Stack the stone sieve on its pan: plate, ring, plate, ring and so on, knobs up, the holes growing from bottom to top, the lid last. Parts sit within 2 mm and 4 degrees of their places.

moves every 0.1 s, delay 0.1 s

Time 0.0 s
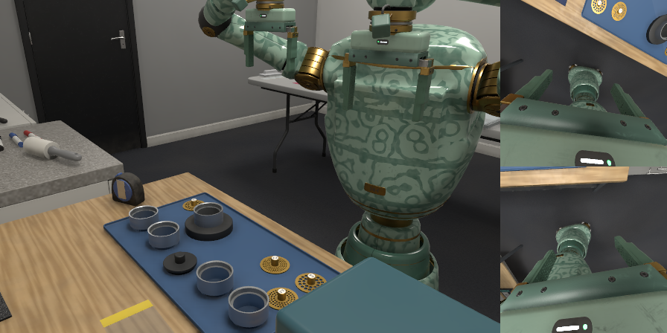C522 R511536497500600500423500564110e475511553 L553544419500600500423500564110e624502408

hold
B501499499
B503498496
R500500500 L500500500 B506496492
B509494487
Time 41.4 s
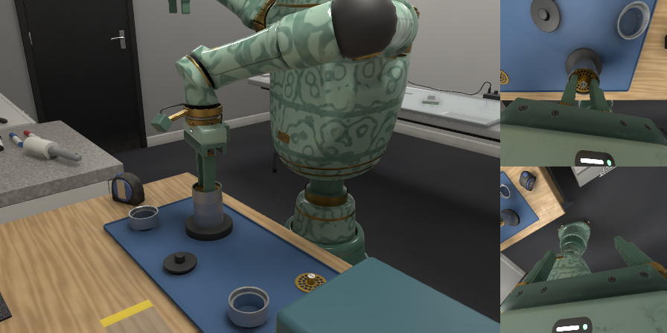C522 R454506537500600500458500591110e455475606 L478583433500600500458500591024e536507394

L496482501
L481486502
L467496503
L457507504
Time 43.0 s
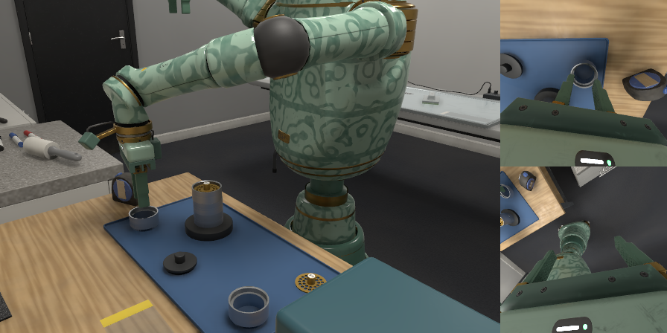C522 R453506537500600500458500591110e455475606 L444593436500600500458500591051e510516413

L501508501
L501508501
L501510500
L500516500
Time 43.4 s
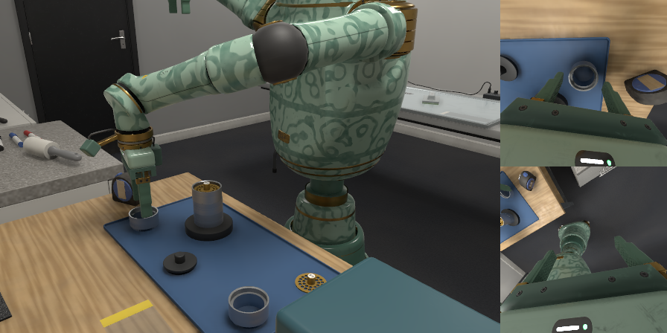C522 R454506537500600500458500591110e455475606 L445596436500600500458500591073e510518413

L500522500
L501516500
hold
hold
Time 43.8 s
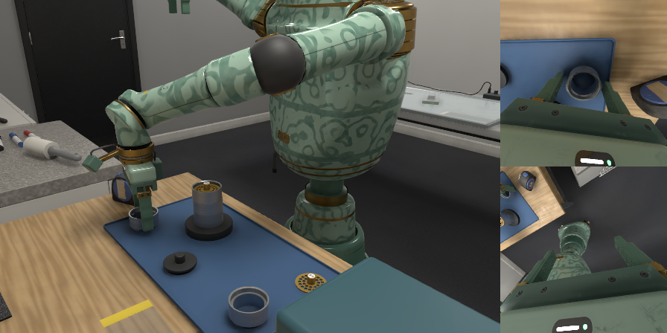C522 R453506537500600500458500591110e455475606 L445603436501600500458500591073e509523415

hold
L500500500500500501460
L500500500500500501460
L500500501500500500460
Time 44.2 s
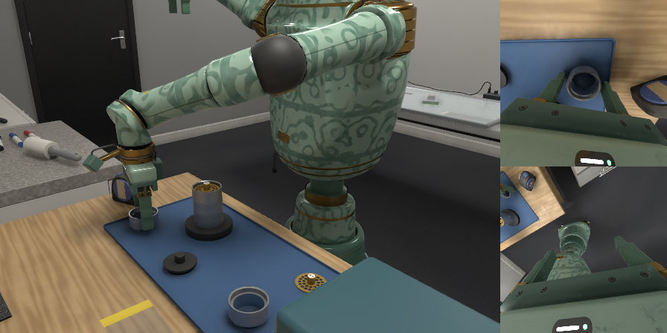C522 R453506537500600500458500591110e455475606 L444603436500600500458500591057e509523414

L501499500500500500490
L501497500500500500490
L500489500499499500490
L501478501
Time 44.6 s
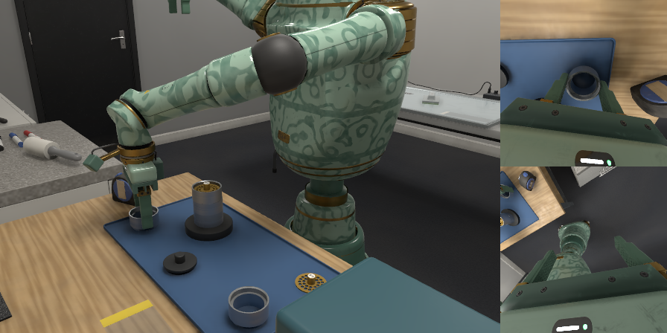C522 R453506537500600500458500591110e455475606 L445602436500600500458500591057e509523414

L505469500500500500500
L511464499
L519462498e515472484
L525462498
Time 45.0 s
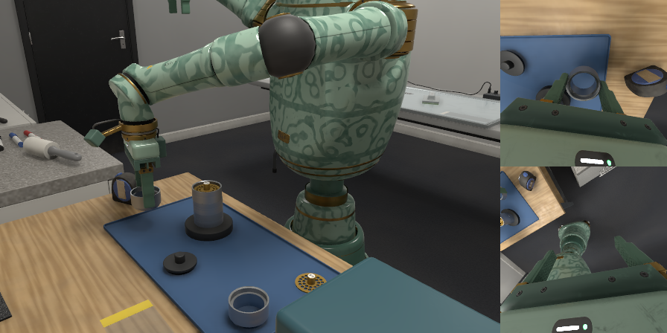C522 R453506537500600500458500591110e455475606 L448589436499600499458500591057e512516411

L532466497
L537471496
L542481496
L544489495
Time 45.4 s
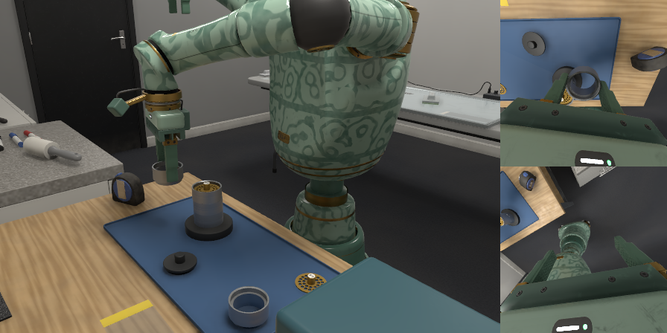C522 R454506537500600500458500591110e455476606 L461576434499600499458500591057e522505402

L541498496
L535503497
L521503498
L508501499
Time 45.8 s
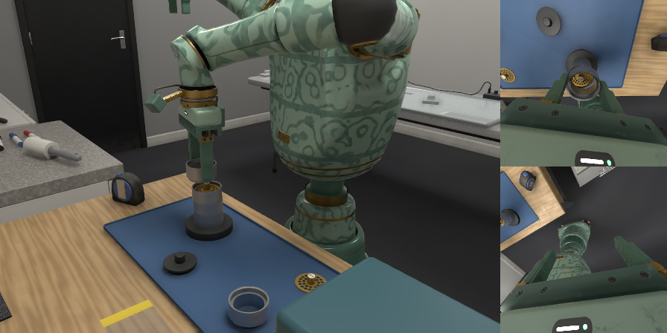C522 R454506537500600500458500591110e455476606 L477576433499600499458500591057e535503395

hold
hold
hold
L501502500
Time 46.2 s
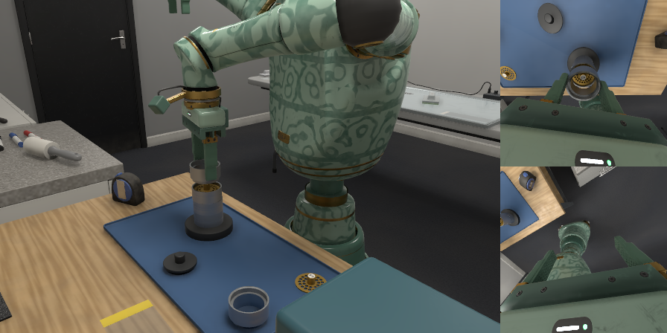C522 R453506537500600500458500591110e455476606 L477576432500600499458501591057e536503394

L501504501
L501506501
L502505501
L501505500
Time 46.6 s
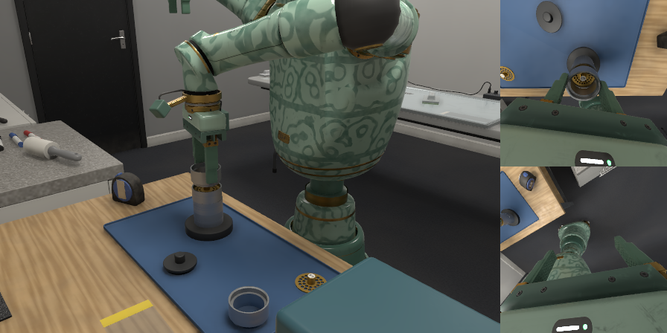C522 R453506537500600500458500591110e455476606 L478578433500600499458500591057e536504394

L501505500
L500506500
L500506500
L500505500
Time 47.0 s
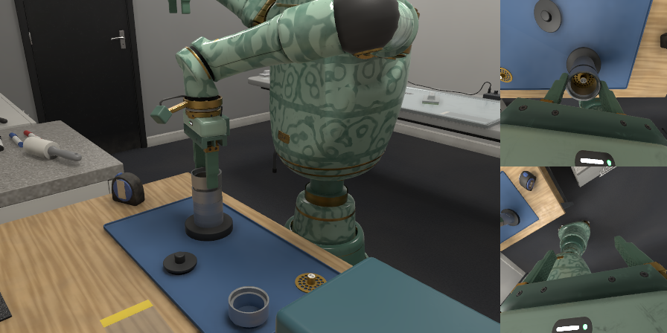C522 R454506537500600500458500591110e455476606 L478580433500600499458500591057e536505394

L501503500
hold
hold
L500500500500500500500
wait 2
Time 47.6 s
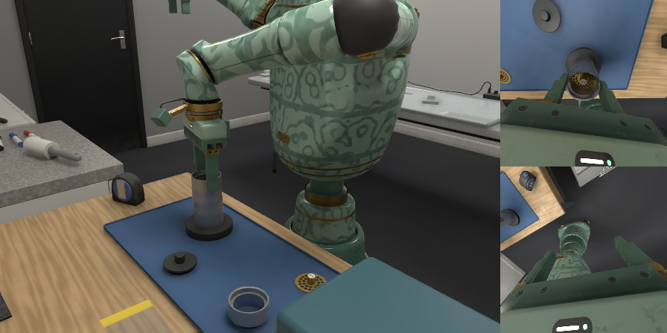C522 R454506537500600500458500591110e455476606 L478581433500600500458500591057e536506394

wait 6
L500500500500500500512
hold
hold
hold
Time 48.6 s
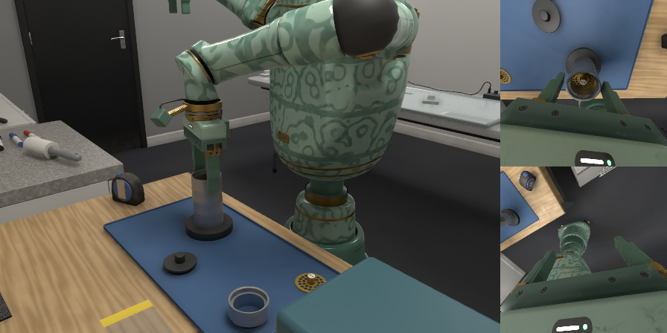C522 R454506537500600500458500591110e455476606 L477581433500600500458500591069e536506394

L501493500
L501482500
L506475496
L516478486
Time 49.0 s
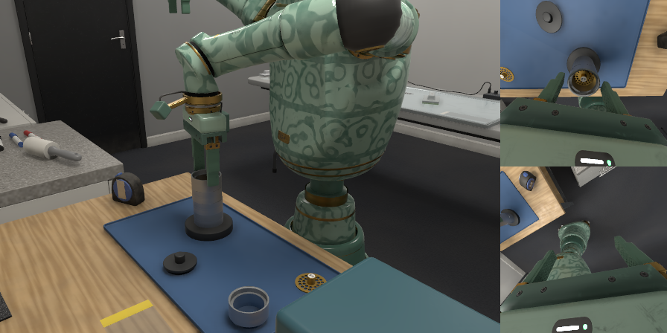C522 R453506537500600500458500591110e455476606 L478577432499600500458500591069e537504394

L526486476
L533496469
L536505467
L536511467
